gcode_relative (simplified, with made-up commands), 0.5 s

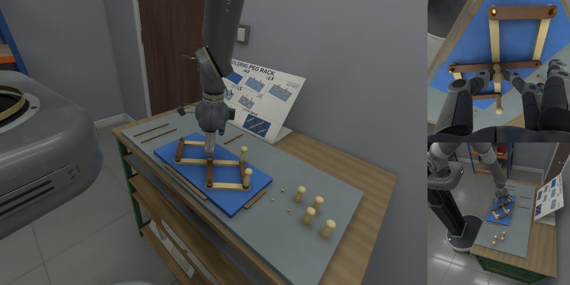R 521 9 97, 8 4 -100, 85 53 8, 7, tips 0 -18 175, 30 108 170, 0 12 177, -30 102 174. Base. Camera 67 -306 493, 69 46 -56, 59 -80 6

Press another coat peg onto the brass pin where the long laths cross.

G91 G1 X-0.3 Y0.1 Z-8.2 A0.0 B0.0 C0.0 S0.0
